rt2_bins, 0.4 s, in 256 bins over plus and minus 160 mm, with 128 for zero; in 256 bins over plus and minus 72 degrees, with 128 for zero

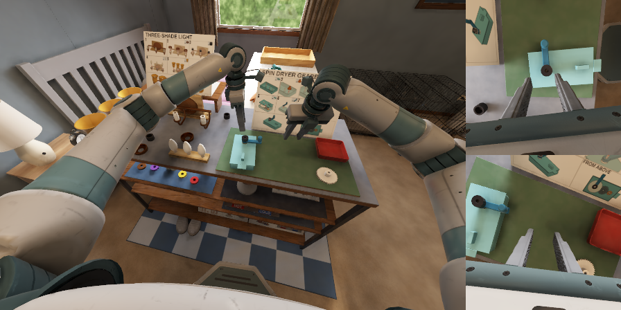R 631 -165 146, 33 5 -94, 13 -99 0, 42. L 684 39 144, 1 -17 -99, -100 -6 0, 48. Base. Camera 135 10 562, 66 8 -75, 13 -99 0

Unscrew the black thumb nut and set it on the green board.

0 128 127 128 128 128 128 171 125 122 122 137 129 124 159 128 128 128
